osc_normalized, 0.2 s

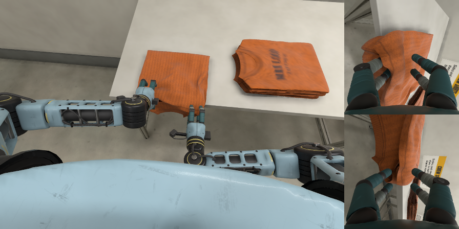R 382 -59 815, 94 1 -35, 35 0 94, 39, tips 18 -28 131, 19 28 131, -19 28 130, -19 -28 131. L 442 129 847, 74 0 -68, 68 0 74, 40, tips 19 28 131, 19 -28 131, -19 -28 131, -19 28 131. Base. Head 6 66. Camera 112 6 1392, 40 4 -91, 10 -99 0

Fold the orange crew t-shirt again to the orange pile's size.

[0.000, 0.000, 0.000, 0.000, 0.000, 0.000, 0.29, 0.000, 0.000, 0.000, 0.000, 0.000, 0.000, 0.000, 0.000, 0.000, 0.000, 0.000, 0.000, 0.005, 0.002, -0.010, 0.011, 0.017, 0.000, 0.42, 0.000, -0.036, 0.002, 0.000, 0.025, 0.001, 0.000, 0.026, 0.000, 0.000, -0.034, 0.001, 0.000, 0.000, 0.000, 0.000, 0.000]
